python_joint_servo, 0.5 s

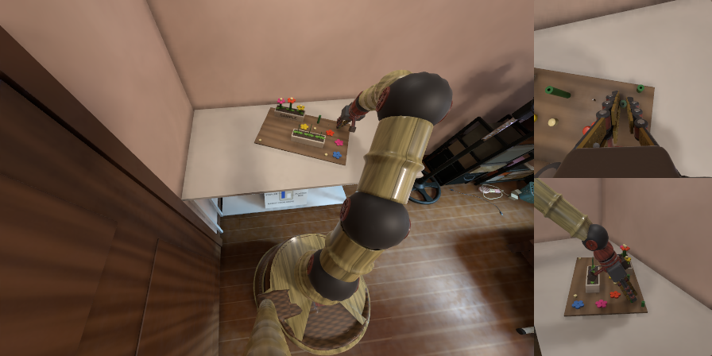R joints 31 24 24 81 19 23 -30, 709 -361 38, 47 -13 -87, -28 -96 0, 12. Torso joints 14. Camera 44 175 730, 50 -9 -86, -18 -98 0
arm.servo_j([0.536, 0.416, 0.413, 1.418, 0.327, 0.410, -0.525])
arm.gripper.move(0.012)
torso.move(0.014)

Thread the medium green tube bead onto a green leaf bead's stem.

arm.servo_j([0.533, 0.390, 0.393, 1.424, 0.296, 0.449, -0.489])
arm.gripper.move(0.000)
